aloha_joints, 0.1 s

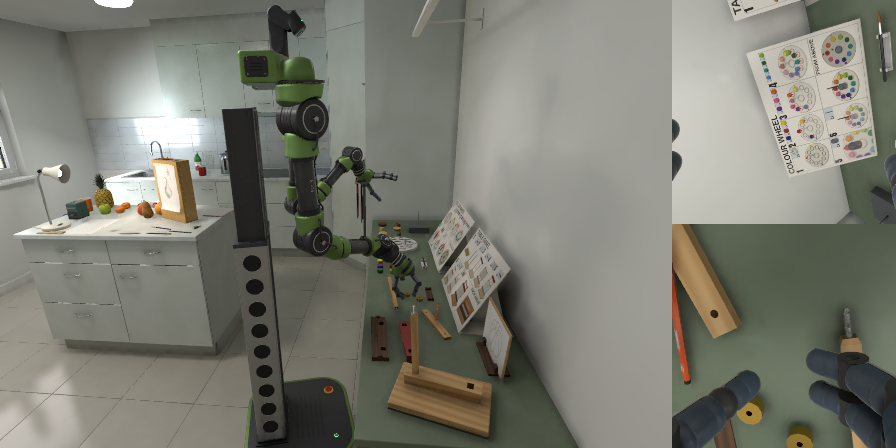R joints -32 -4 80 -50 -49 -107, 473 -70 870, 18 -5 -98, -94 27 -19, 30, tips 0 -24 145, 12 23 146, -12 23 147. L joints 25 -8 137 0 -103 -51, 493 335 1213, 85 -16 -51, -38 48 -79, 126, tips 0 75 145, 12 -74 147, -12 -74 147. Torso joints 829. Base. Camera 21 -1346 1618, 13 94 -32, 99 -14 -3
[0.430, -0.140, 2.398, -0.003, -1.794, -0.887, 1.00, 0.000, 0.075, 0.145, 0.012, -0.074, 0.147, -0.012, -0.074, 0.147, -0.566, -0.064, 1.393, -0.872, -0.858, -1.863, 0.24, 0.000, -0.024, 0.145, 0.012, 0.023, 0.146, -0.012, 0.023, 0.147, 0.829, 0.000, 0.000, 0.000]

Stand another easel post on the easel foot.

[0.430, -0.140, 2.398, -0.002, -1.794, -0.888, 1.00, 0.000, 0.075, 0.145, 0.012, -0.074, 0.147, -0.012, -0.074, 0.147, -0.675, -0.023, 1.350, -0.803, -0.809, -1.759, 0.23, 0.000, -0.024, 0.145, 0.012, 0.023, 0.146, -0.012, 0.023, 0.146, 0.829, 0.000, 0.000, 0.000]
